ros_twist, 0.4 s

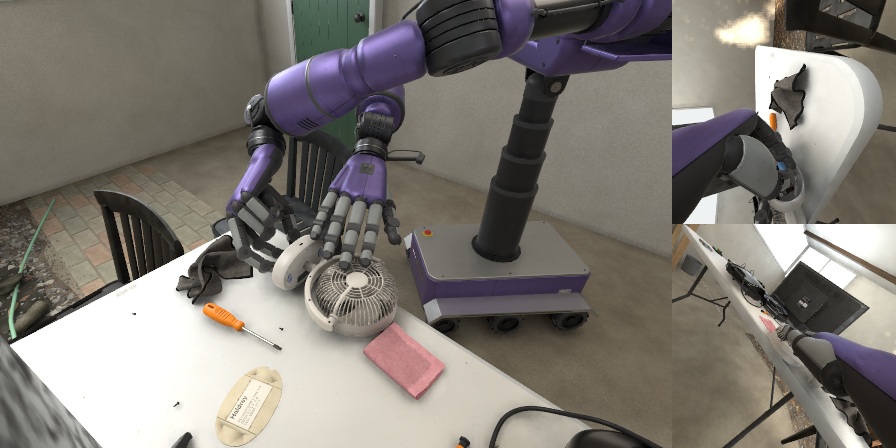R 661 529 -12, 19 35 -92, 18 91 38, 52, tips 97 182 130, 46 251 170, 8 268 179, -31 253 170, -70 215 149. L 830 595 45, -56 50 -66, -72 -69 9, 15, tips 29 -61 217, 38 -81 213, 11 -125 221, -18 -75 98, -39 -74 89. Camera 729 1209 566, -1 -81 -58, -100 3 -2

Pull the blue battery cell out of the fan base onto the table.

right_twist: {linear: {x: 0.000, y: 0.000, z: 0.000}, angular: {x: 0.00, y: 0.00, z: 0.00}}
right_gripper: {position: 0.037}
right_thumb: {thumb_x: 0.000, thumb_y: 0.000, thumb_z: 0.000}
right_index: {index_x: 0.000, index_y: 0.000, index_z: 0.000}
right_middle: {middle_x: -0.001, middle_y: 0.003, middle_z: -0.001}
right_ring: {ring_x: 0.000, ring_y: 0.000, ring_z: 0.000}
right_little: {little_x: 0.000, little_y: 0.000, little_z: 0.000}
left_twist: {linear: {x: -0.001, y: -0.001, z: 0.001}, angular: {x: 0.00, y: 0.00, z: 0.00}}
left_gripper: {position: 0.004}
left_thumb: {thumb_x: -0.007, thumb_y: 0.045, thumb_z: 0.020}
left_index: {index_x: 0.004, index_y: -0.022, index_z: 0.008}
left_middle: {middle_x: 0.002, middle_y: -0.022, middle_z: 0.010}
left_ring: {ring_x: 0.000, ring_y: 0.000, ring_z: -0.005}
left_little: {little_x: 0.000, little_y: 0.000, little_z: -0.002}
